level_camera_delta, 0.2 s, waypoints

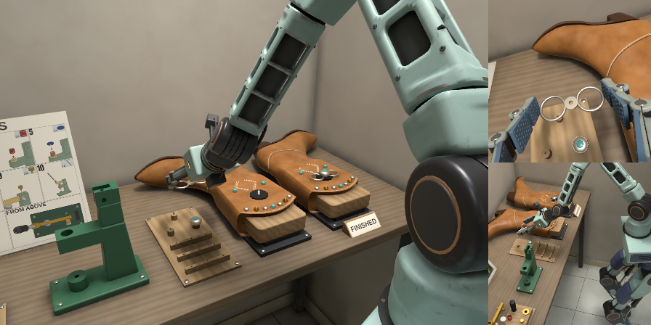R -126 418 818, -38 61 69, 88 0 48, 87. Base. Camera 1345, 0 42 91, 100 0 0

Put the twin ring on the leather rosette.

R553501501500500500490
